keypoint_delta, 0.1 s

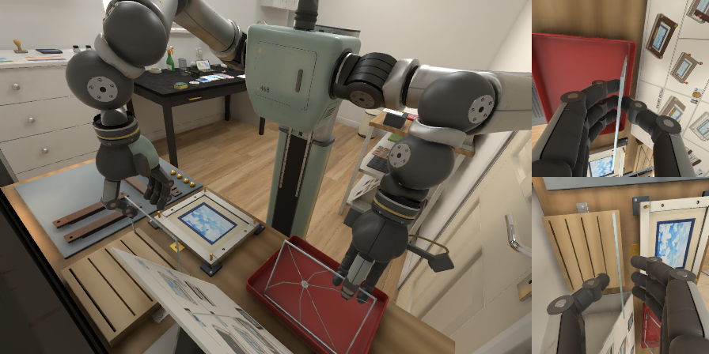R -208 331 361, 3 100 6, 61 -7 79, 27, tips 0 -23 145, 23 22 146, 0 22 146, -23 22 147. L 181 364 230, -19 96 -23, -60 -30 -74, 0, tips 0 8 144, 23 -7 146, 0 -8 147, -23 -8 147. Base. Camera 498, 6 56 83, 99 -11 0

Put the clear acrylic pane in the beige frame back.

R500512500504499504496500494t500505500i500495500m500495500r500495500 L500503498495500502495500502t500490496i500508496m500509496r500509496 B500500500
